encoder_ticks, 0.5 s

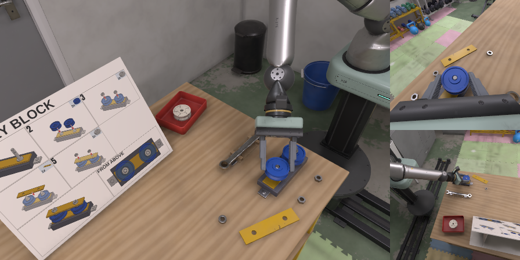R joints 50 54 56 108 -134 -2 -105, 669 35 68, 63 49 -60, 62 -79 0, 57. Torso joints 468. Camera 1095 220 662, -46 -52 -72, -70 71 -6
2614,2657,2687,3280,522,2026,852,57,468

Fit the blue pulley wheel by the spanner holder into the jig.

2618,2683,2694,3280,513,2042,840,49,468
